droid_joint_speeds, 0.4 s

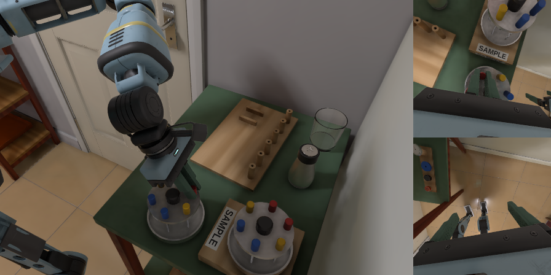R joints 20 -1 -15 114 0 -115 15, 359 -166 765, 0 0 -100, 0 -100 0, 110. L joints 119 38 -115 118 -120 60 -105, 493 131 943, 43 -12 -89, -28 -96 0, 12. Torso joints 464. Base. Camera 564 -220 1474, -8 68 -73, 99 10 -1

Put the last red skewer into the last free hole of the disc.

[0.00, 0.00, 0.00, 0.00, 0.00, 0.00, 0.00, 0.00, 0.00, 0.01, 0.00, 0.01, -0.01, 0.00, 0.00, 0.77, 0.000, 0.000, 0.000, 0.000]
